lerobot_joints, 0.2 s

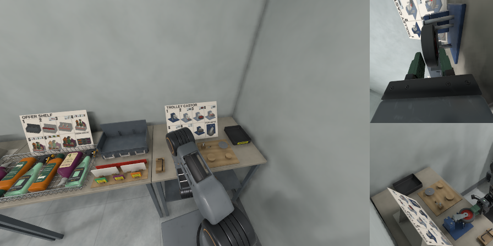R joints -11 64 132 22 -107 96, 477 15 885, 98 -17 4, 4 -1 -100, 34. Torso joints 543. Base. Camera 22 141 1582, 74 -23 -63, -30 -96 0
{"j1.pos": -11.4, "j2.pos": 64.2, "j3.pos": 132.2, "j4.pos": 22.3, "j5.pos": -107.5, "j6.pos": 96.0, "grip.pos": 37, "t1.pos": 543.1, "forward.pos": 0.0, "left.pos": 0.0, "turn_left.pos": 0.0}

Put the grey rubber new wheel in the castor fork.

{"j1.pos": -11.9, "j2.pos": 63.8, "j3.pos": 133.7, "j4.pos": 22.8, "j5.pos": -107.4, "j6.pos": 96.7, "grip.pos": 37, "t1.pos": 543.2, "forward.pos": 0.1, "left.pos": 0.0, "turn_left.pos": 0.0}
